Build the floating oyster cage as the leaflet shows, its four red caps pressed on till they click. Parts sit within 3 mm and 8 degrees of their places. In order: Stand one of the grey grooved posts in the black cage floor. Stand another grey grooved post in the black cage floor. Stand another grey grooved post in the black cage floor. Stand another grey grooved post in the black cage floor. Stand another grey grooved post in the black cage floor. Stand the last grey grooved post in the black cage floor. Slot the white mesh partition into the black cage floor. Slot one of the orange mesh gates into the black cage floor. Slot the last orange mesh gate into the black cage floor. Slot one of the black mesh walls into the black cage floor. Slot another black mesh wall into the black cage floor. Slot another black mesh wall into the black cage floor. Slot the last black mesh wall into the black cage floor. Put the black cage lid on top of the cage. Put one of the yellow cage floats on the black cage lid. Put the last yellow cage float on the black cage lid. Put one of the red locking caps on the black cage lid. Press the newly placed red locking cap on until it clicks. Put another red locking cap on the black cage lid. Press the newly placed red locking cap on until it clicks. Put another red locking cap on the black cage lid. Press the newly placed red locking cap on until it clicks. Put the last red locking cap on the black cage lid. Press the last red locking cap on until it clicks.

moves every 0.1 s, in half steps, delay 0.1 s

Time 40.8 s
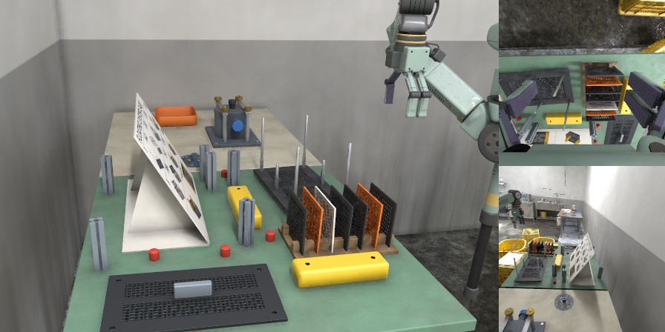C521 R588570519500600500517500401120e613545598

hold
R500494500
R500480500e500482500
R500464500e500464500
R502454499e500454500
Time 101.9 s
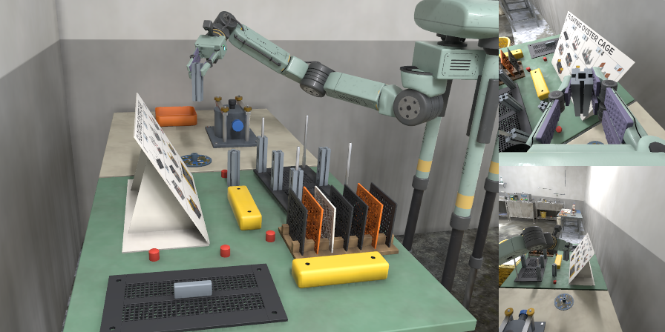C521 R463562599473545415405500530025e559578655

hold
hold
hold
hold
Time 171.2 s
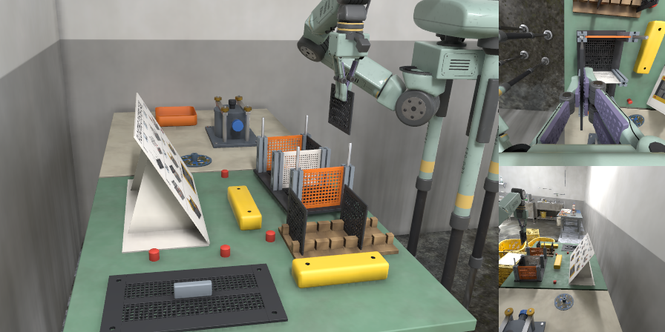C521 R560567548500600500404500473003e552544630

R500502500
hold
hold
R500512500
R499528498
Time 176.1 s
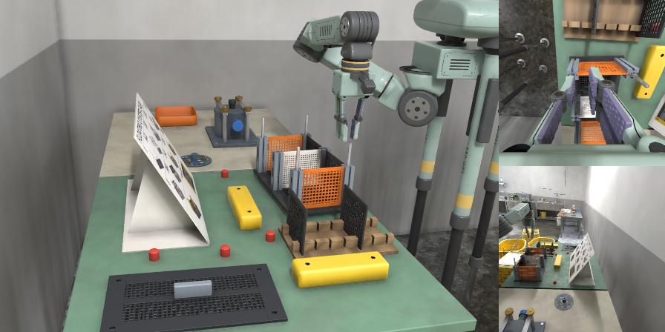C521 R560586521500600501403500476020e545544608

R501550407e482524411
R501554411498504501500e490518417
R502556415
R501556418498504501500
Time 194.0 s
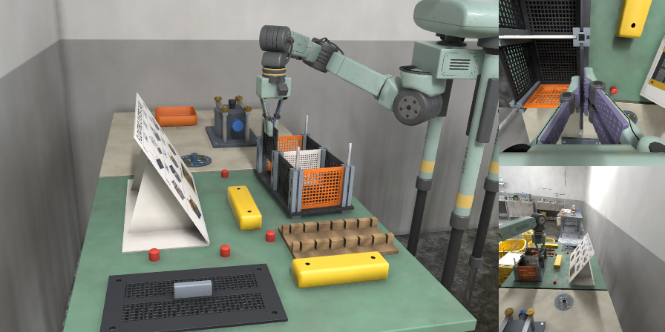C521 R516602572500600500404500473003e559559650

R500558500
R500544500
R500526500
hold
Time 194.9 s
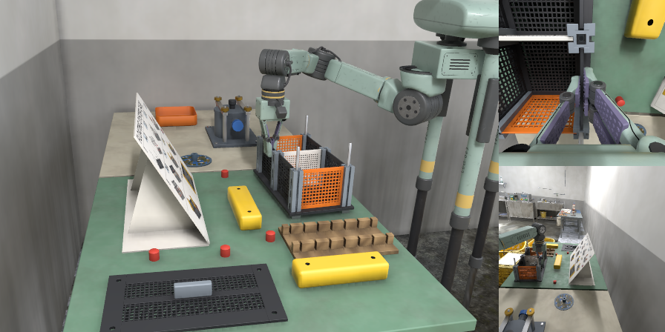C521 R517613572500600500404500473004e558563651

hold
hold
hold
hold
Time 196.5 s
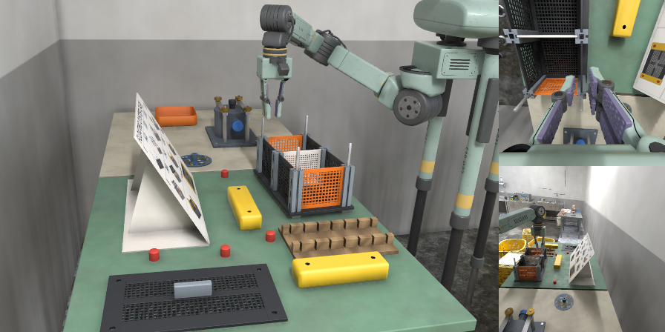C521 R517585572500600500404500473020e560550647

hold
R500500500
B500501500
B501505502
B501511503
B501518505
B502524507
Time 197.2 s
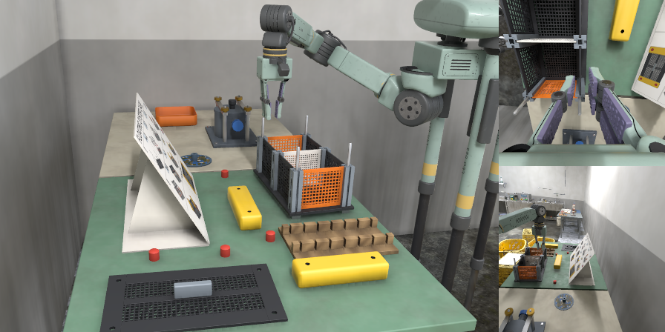C521 R516585567500600500404500472020e559550642

B502529508
B503533509
B503536510
B503539511
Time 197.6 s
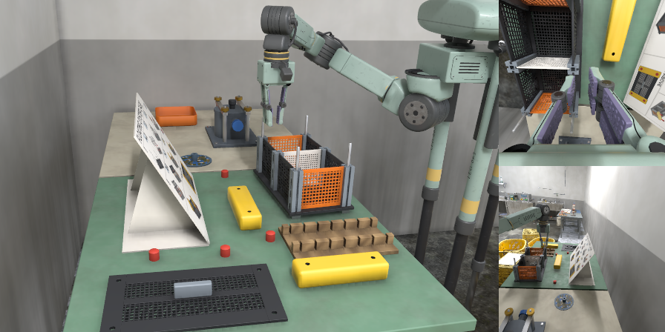C521 R517585549500600500405500470020e557550625

B502542512
B503544512
B503544512
B503543512
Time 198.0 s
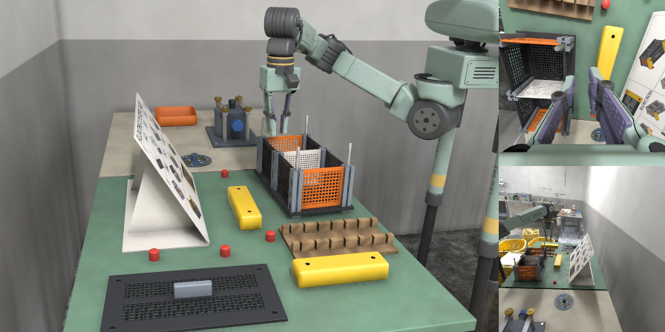C521 R518585525500600500406500466020e556550603

B503540512
B503538511
B502534510
B502531508
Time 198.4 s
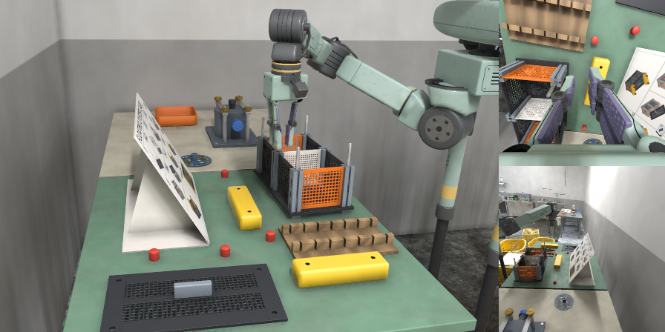C521 R519585504500600500407500463020e555550582

B502527507
B502521506
B501515505
B500509503
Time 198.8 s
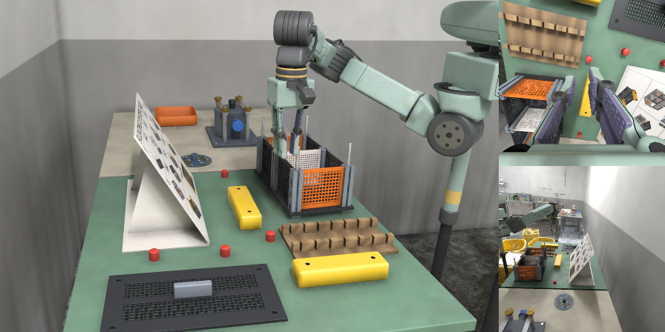C521 R521585491500600500408500462020e555550571

hold
hold
hold
hold
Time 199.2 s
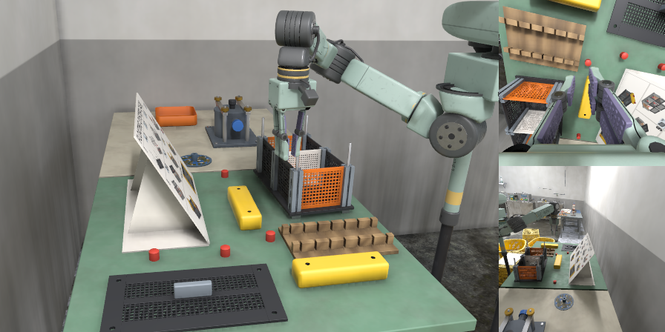C521 R521585490500600500408500462020e555550570

hold
R500516500500500500514
R500536500
R500558500
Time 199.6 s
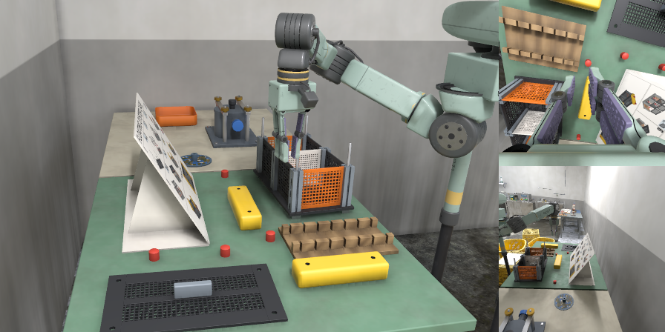C521 R521588490500600500408500461024e554551570

R497568499
R494544494500494500500
R487510485500488500500
R476488470500478500500
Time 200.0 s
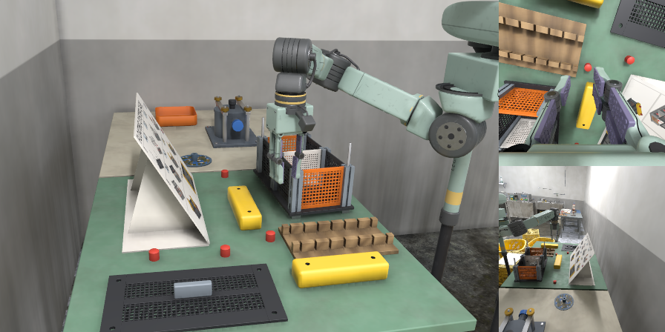C521 R520597489500600500409500458034e553556570

R462484455500468500500
R456492449500464500500
R454502448500462500500
R454516448499462503500
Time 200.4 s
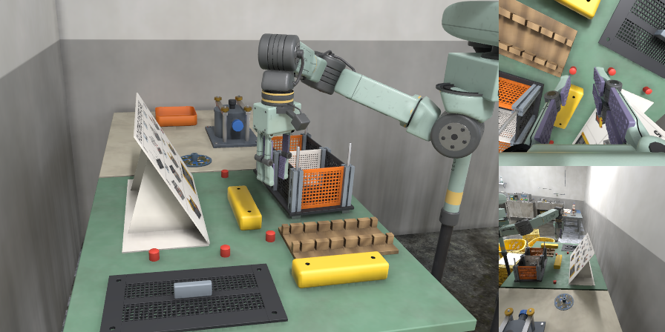C521 R511595479501600501422501437034e546557558

R453528446499462503500
R454536448501462502500
R454538448500460500500
R455540445498460501500
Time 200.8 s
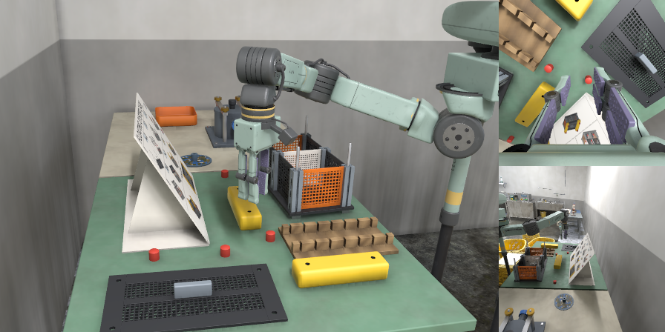C521 R501602468501600501443501418034e541561545

R453540446499462503500
R453542446499462503500
R454540448499462503500
R454540448501462502500
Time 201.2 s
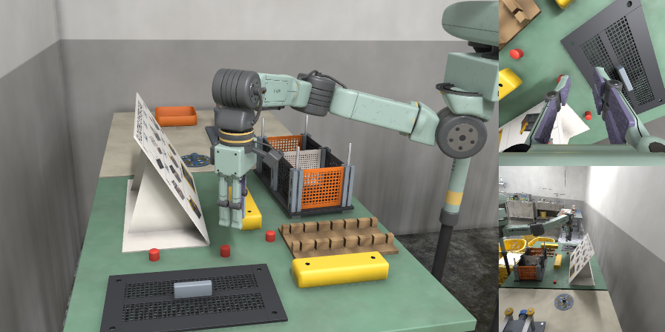C521 R491611457500600500468500405034e538566532

R454540448501462502500
R455540445499460503500
R454538448499462503500
R454538448498462501500
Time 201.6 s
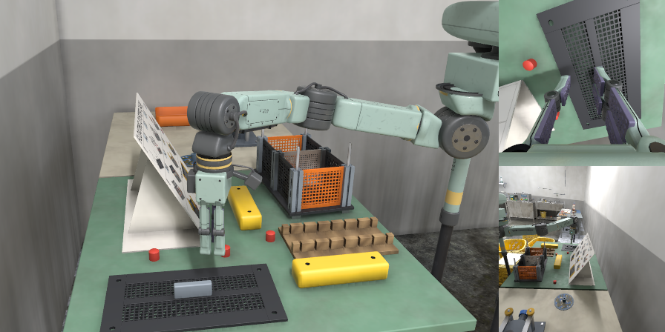C521 R482619445500600501496501400034e537571515

R457536451499466503500
R467534462499474503500
R480530477501482502500
R491516490
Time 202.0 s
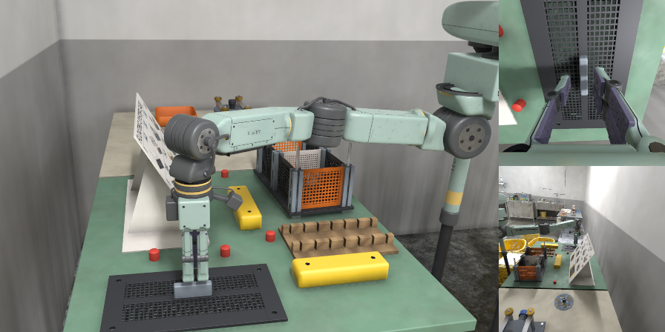C521 R475626438500600501516501401034e540574499

hold
hold
R498500501
hold
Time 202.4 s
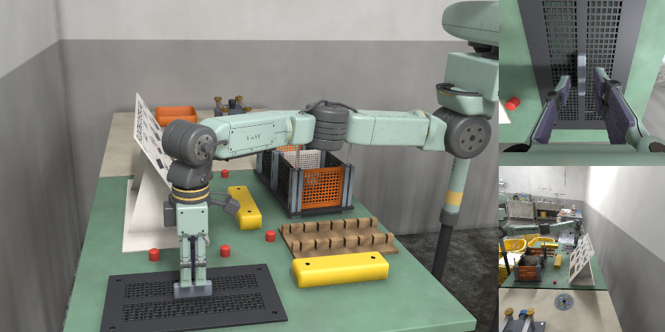C521 R474627437500600501517501401034e541574498

hold
R500508500
R500518500498500501500
R500532500
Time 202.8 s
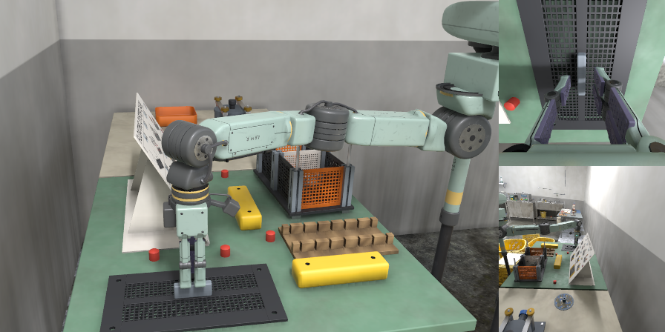C521 R474628437500600500517500401034e540575499

R500538500
R500534500
R500524500
R500512500
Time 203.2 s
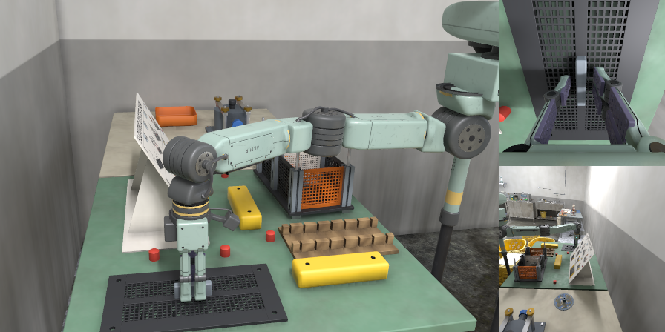C521 R474635437500600500517500401034e540579500

hold
hold
R500498500500500500473
hold
R500500500
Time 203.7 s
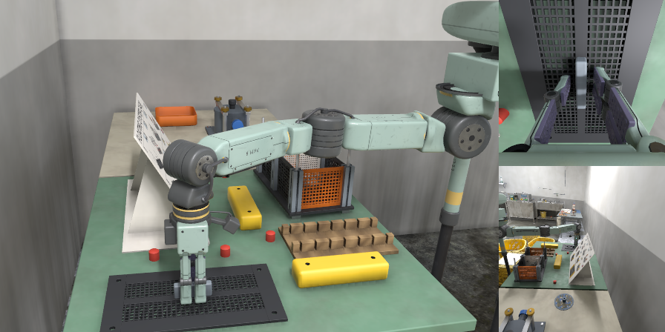C521 R474636437500600500517500401030e540579500

hold
hold
hold
hold
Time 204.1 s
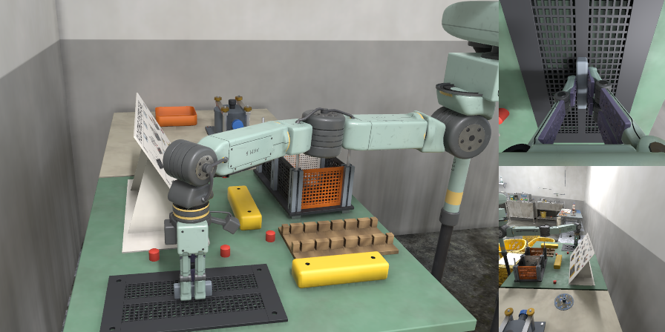C521 R474636437500600500517500401014e540579500

hold
R500492500
R500476500
R506454500500502500500
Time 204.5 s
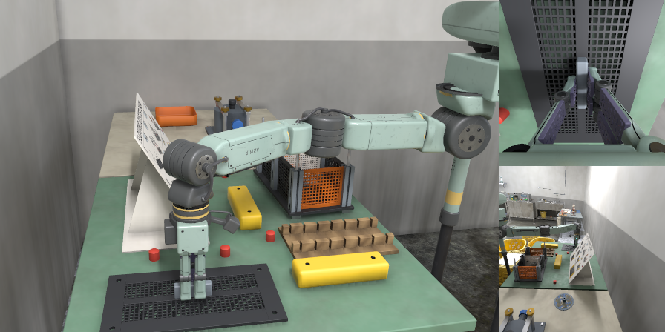C521 R474634437500600500517500401014e540578500

R519436500500504500500
R538432500500510500500
R561442501500516500500
R583450509500522500500
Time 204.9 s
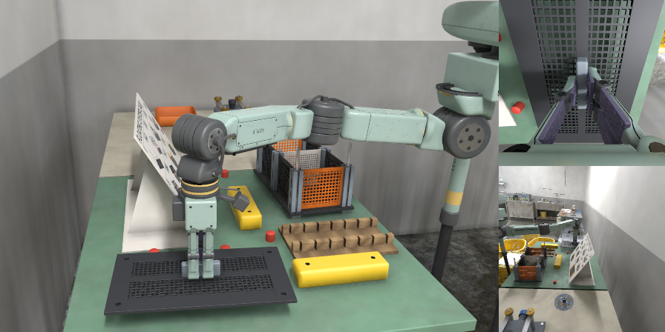C521 R482621437499600500509500400013e538571508

R594452518501524497500
R594452531501526496500
R589452543499526498500
R581452556499528498500
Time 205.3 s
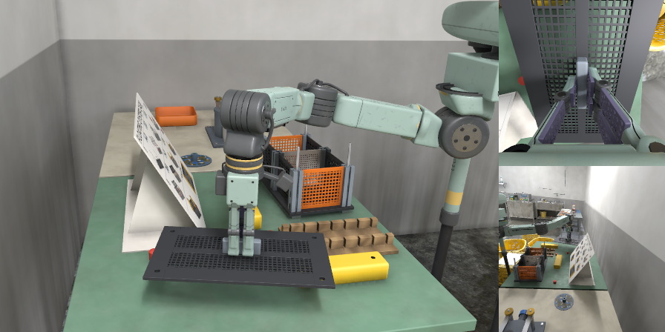C521 R501612443498600500491500400013e538566525

R572450567501528497500
R563450578501528496500e520454588
R555450585499526498500e528448594
R547450592499526498500
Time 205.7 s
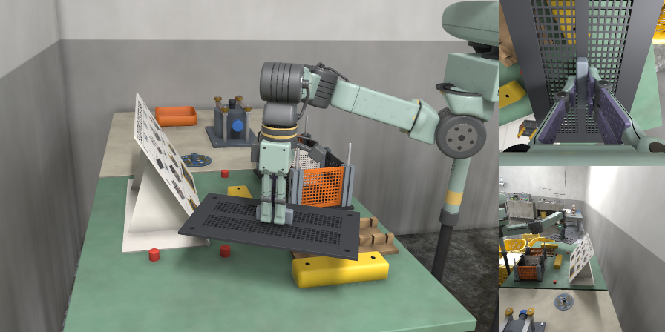C521 R515602459498600500471499404013e542557544

R536452593501526497500
R526452594501528497500
R523448598499528498500
R522450600499528498500
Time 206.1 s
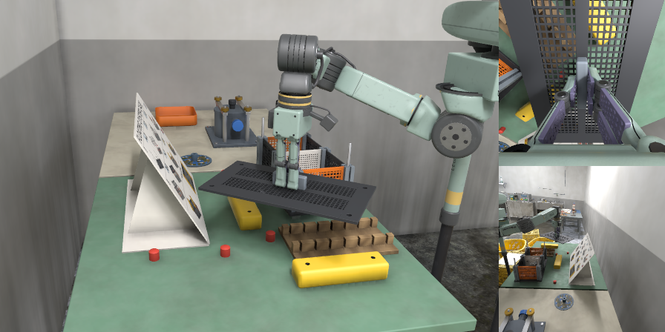C521 R522592478499600500453499412013e550552562

R517452598501526497500
R513460599501526497500
R512474601500528500500
R512484610500530500500
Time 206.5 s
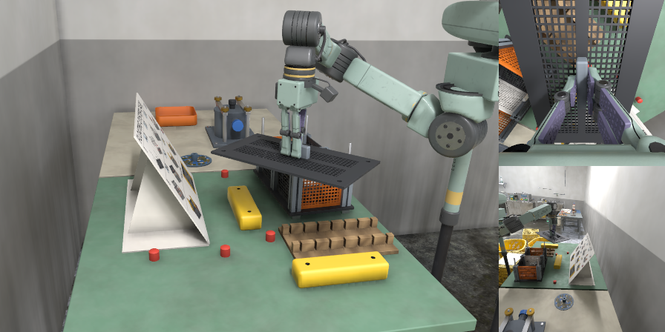C521 R525584499499600500437499423013e561550578

R510486610499530498500
R512488608501530497500
R512488610502530499500
R513488611502530499500e589486560
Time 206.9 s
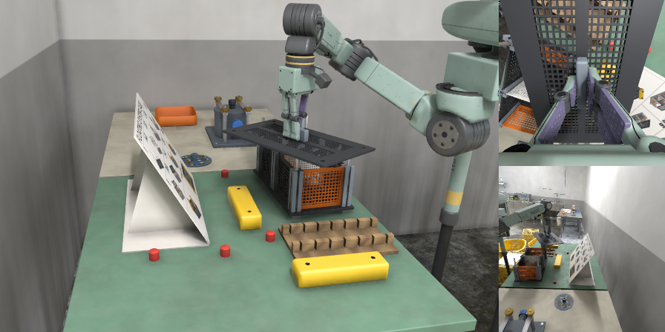C521 R528582522499600500421500438013e575551593

R515486611500530500500e599474552
R519486610500530500500e594482545
R522488606500530500500e582502541
R523492604502528499500e574510535
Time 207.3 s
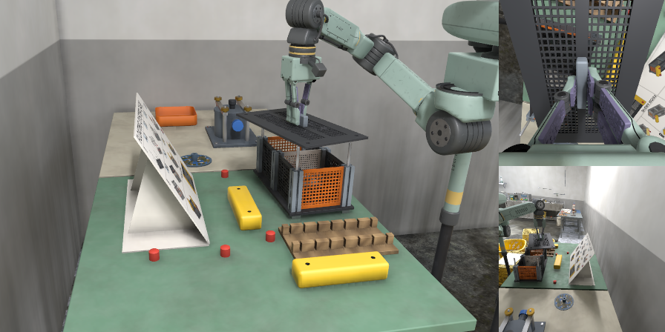C521 R532579545499600500410499457013e595549603

R528494598502528499500e576504528
R527506576502522499500e575490518
R520526550500514500500e563490511
R510536524500506500500
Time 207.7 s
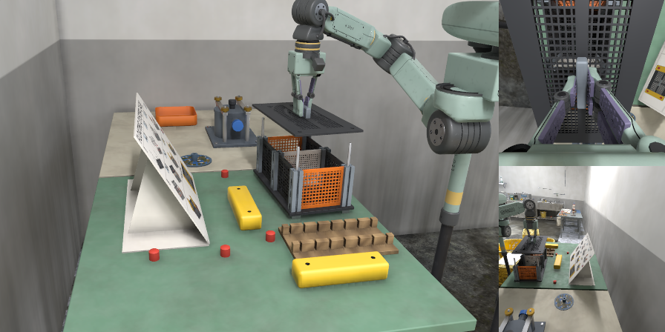C521 R537581561499600500404499472013e610549607

R504532511
R501518502
hold
hold
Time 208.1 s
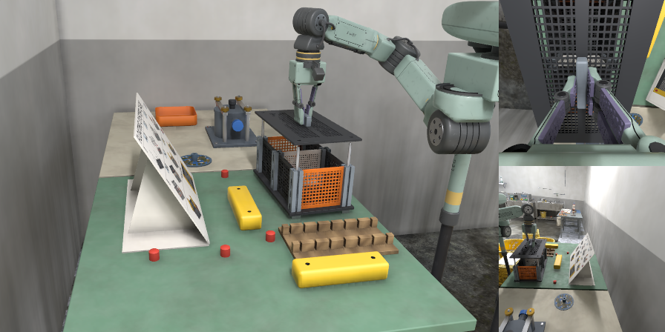C521 R538586563499600500404499473013e611551608

hold
R501504502500502500500
R501508504
R501510504
R498510501
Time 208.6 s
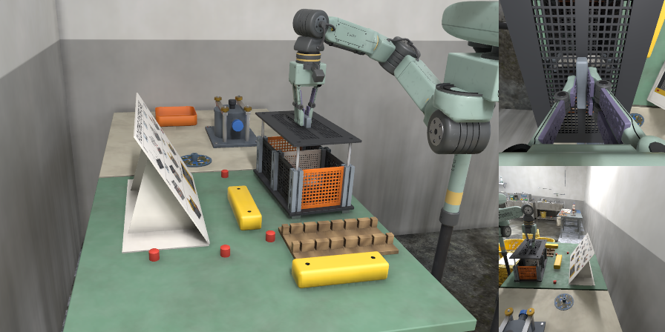C521 R538587563499600500404499474013e612551609

R500510500
R500508500
R500504500
hold
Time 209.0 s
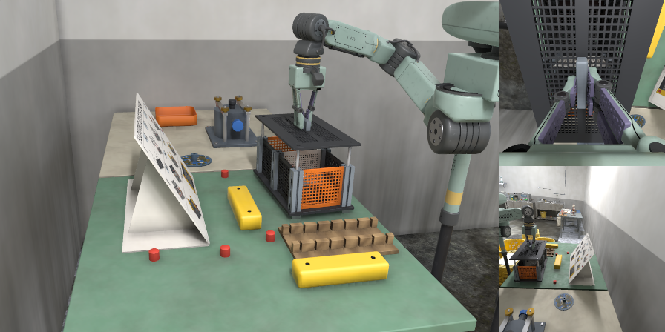C521 R538589563499600500404499473013e612552609

hold
hold
R500514500
R500534500
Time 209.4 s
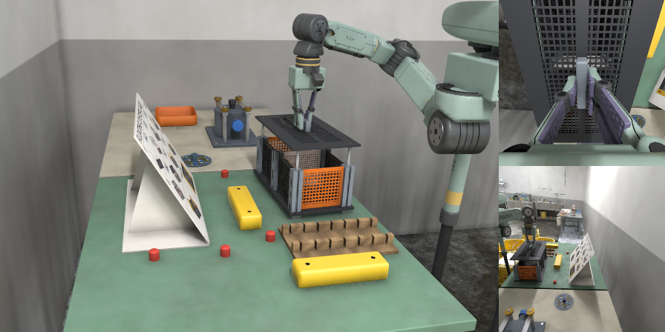C521 R537590563499600500404499473014e612553609

R500552500
R500558500502500499500
R502548499
R502528499
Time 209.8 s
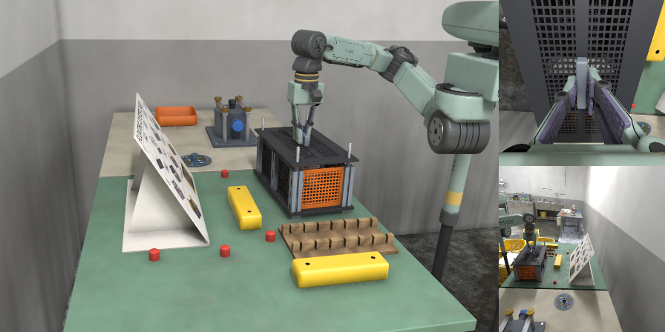C521 R538602563500600501404500473013e612558611

R500510500
R500502500
hold
hold
R500500500500500500520
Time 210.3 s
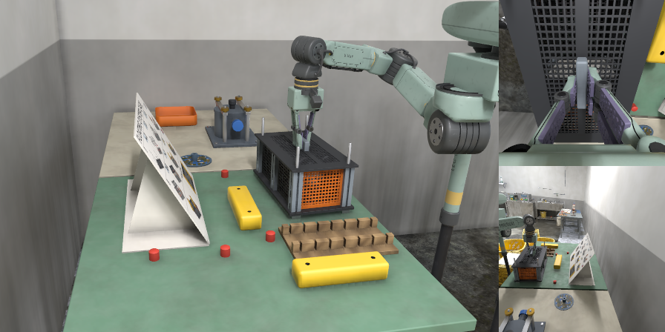C521 R538603563500600501404500473014e612559611

hold
hold
hold
hold
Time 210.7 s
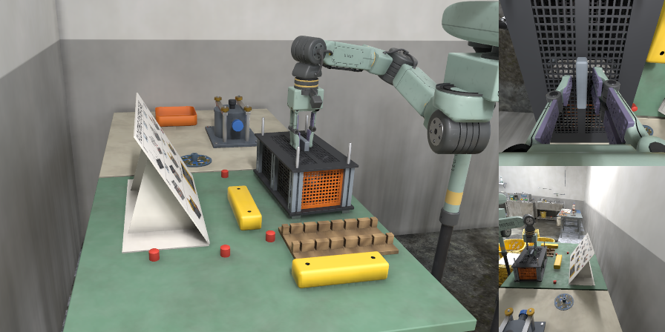C521 R538603563500600501404500473034e612559611

hold
R500494500
R500480500
R497464499500500500540
R492452494
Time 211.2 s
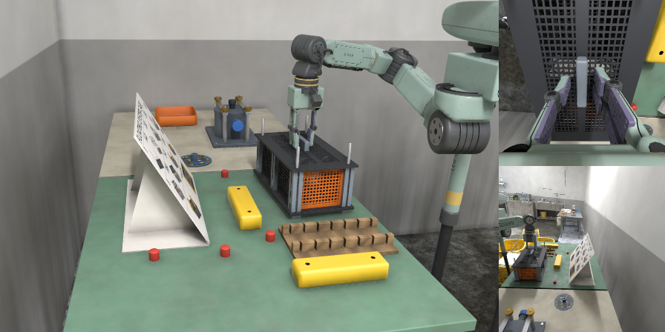C521 R538600563500600501404500473034e612557611

R476454478500502500500
R455466458
R434482439500504500500
R426500434500504500500
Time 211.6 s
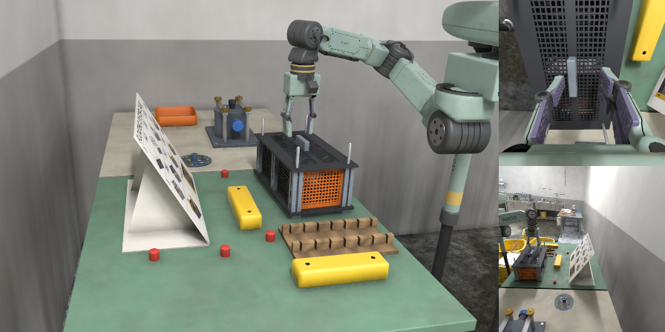C521 R531592557500600501403500474060e600551606

R423514430500504500500e410482456
R423524430500504500500
R422530428
R422532428501504502500
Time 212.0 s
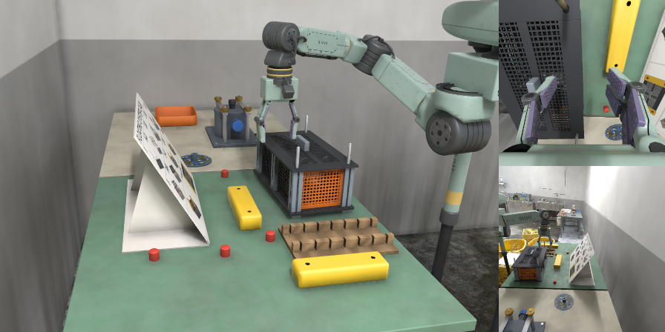C521 R515595542501600501403501478074e581549596

R427532435499504503500
R435532441499504503500
R451544459
R473560475
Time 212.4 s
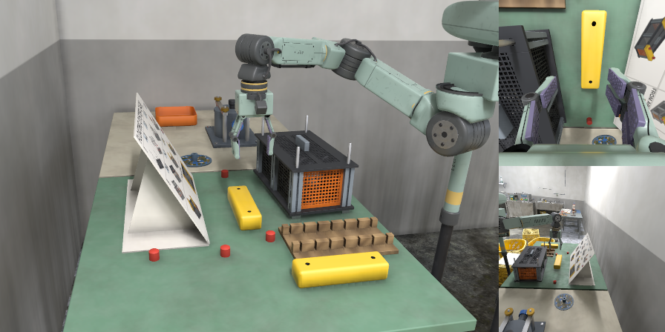C521 R500602529501600501402501480074e567552586

R489580493
R497592499
R501584502
R501564502
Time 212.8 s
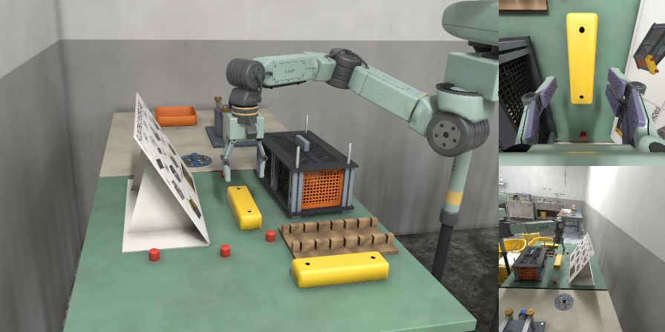C521 R498619527500600501402501480074e565560588

R500534500
hold
hold
hold
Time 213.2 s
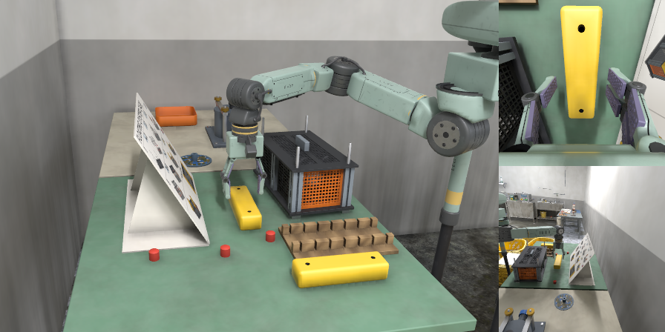C521 R498625527500600500402500480074e564562588

R501510502
R501522502
R500536500
R500544500
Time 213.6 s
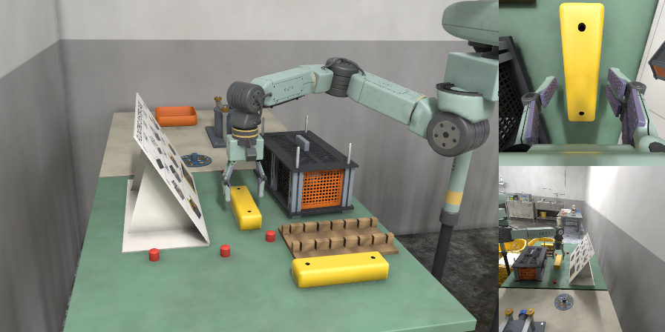C521 R498629528500600501402500480074e564564588

R499540498
R500528500
R500512500
hold
